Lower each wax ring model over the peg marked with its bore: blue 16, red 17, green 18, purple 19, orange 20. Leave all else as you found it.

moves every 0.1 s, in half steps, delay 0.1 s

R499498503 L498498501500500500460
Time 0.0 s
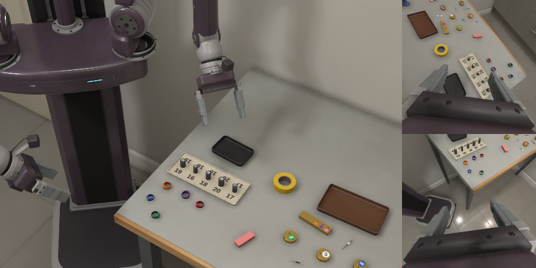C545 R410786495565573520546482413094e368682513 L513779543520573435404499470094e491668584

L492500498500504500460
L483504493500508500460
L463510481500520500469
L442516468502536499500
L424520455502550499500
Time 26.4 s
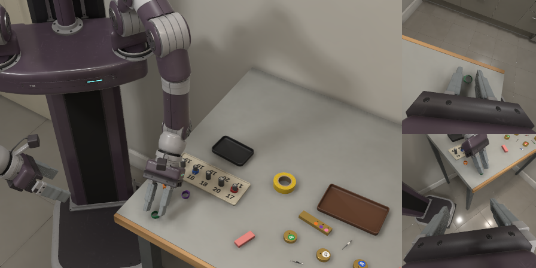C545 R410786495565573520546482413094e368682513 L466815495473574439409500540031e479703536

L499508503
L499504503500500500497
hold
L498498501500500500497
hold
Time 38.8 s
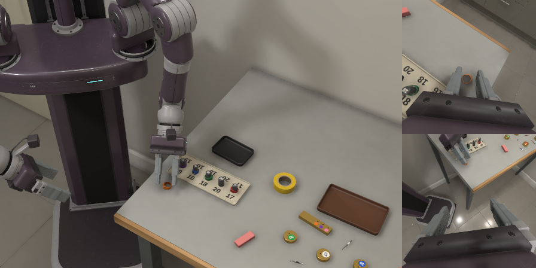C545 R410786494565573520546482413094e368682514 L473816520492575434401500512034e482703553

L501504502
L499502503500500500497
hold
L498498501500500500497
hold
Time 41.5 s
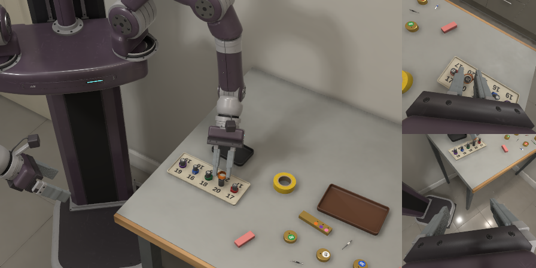C545 R410786495565573520546482413094e368682514 L511808521487575435402500520025e505697565

L496516500
L498516501
L497522504
L499524503
L498518501
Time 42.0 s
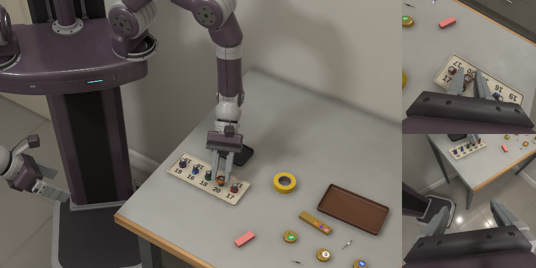C545 R410786495565573520546482413094e368682514 L510814521487575435402500520025e506702564

L498510501
hold
hold
hold
L498498501500500500505
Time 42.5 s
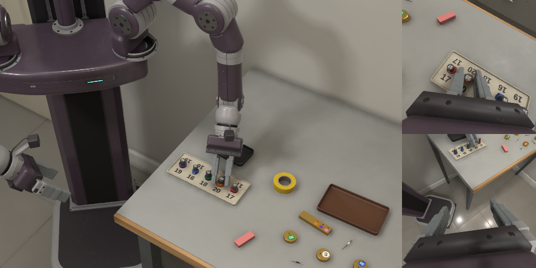C545 R410786495565573520546482413094e368682514 L510817521487575435402500520025e507705564

hold
hold
L497482504
L497456504500500500509
L500434513
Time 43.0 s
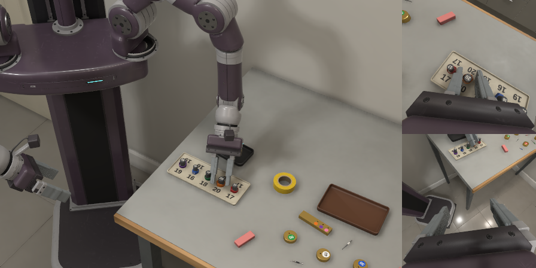C545 R410786494565573520546482413094e368682514 L510815521487575435402500520030e507704564

L504422532
L509422554
L513428575
L515438587
L516444589501502502500
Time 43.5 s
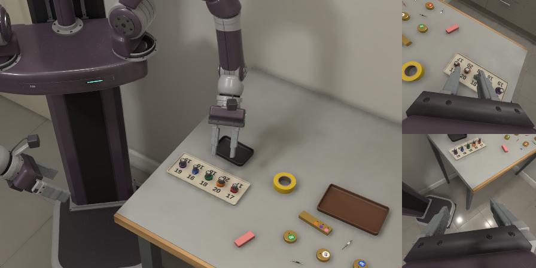C545 R410786495565573520546482413094e368682513 L512796532488575435402501519039e503685575

L511458571
L506474545
L501486522
hold
hold
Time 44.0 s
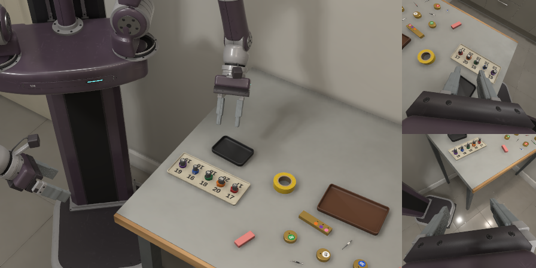C545 R410786495565573520546482413094e368682513 L515786547487575435402500520039e502677587

hold
hold
hold
hold
L499498503
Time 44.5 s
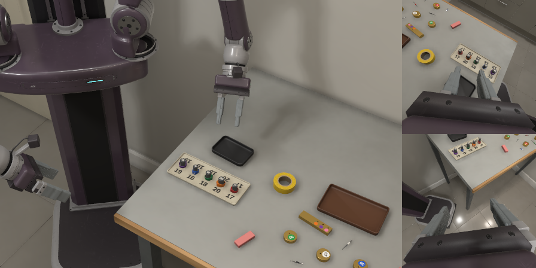C545 R410786495565573520546482413094e368682513 L515786547487575435402500520039e502677587

hold
hold
hold
hold
hold
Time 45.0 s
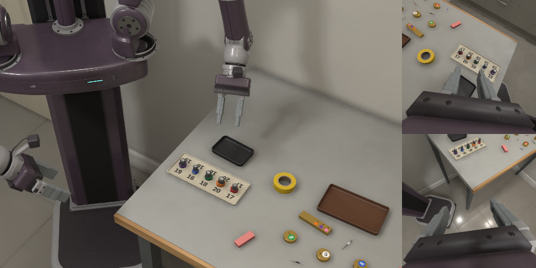C545 R410786495565573520546482413094e368682513 L516786548487575435402500520039e502677587

done
